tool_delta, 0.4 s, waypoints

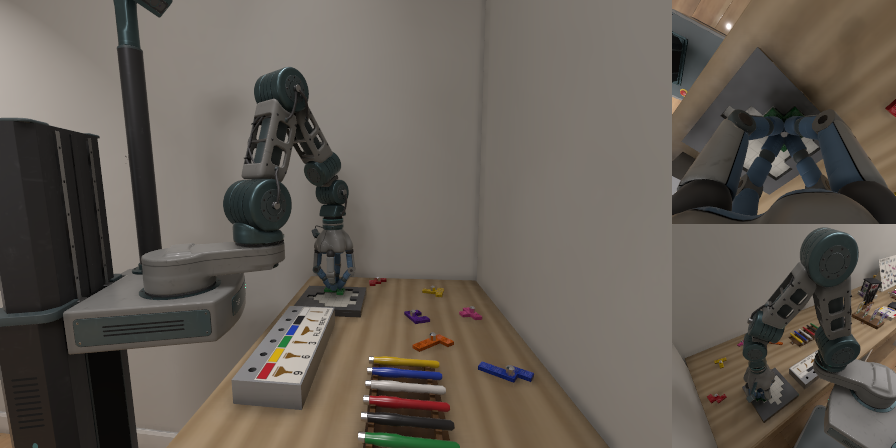R -12 295 918, 0 100 0, 98 0 -17, 9, tips 0 -14 157, 14 0 157, 0 14 157, -14 0 157. Base. Camera 340, 0 13 99, 100 3 0

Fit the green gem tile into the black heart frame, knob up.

R500500509500500500491t500509496i486500493m500485492r515500492 B500500500
